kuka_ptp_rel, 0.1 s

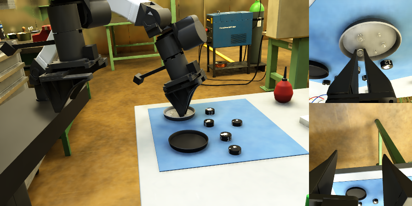R joints 48 20 83 75 92 51, 272 -29 113, 6 0 -100, 6 100 0, 75. L joints 23 43 70 43 89 0, 527 101 18, 37 -17 -92, 39 92 -1, 11. Camera 522 -579 312, -9 93 -36, 99 7 -7

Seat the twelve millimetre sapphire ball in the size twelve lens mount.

L: PTP_REL {A1 0.00, A2 0.04, A3 -0.80, A4 0.82, A5 0.00, A6 0.00}
L: GRIP(8.0)
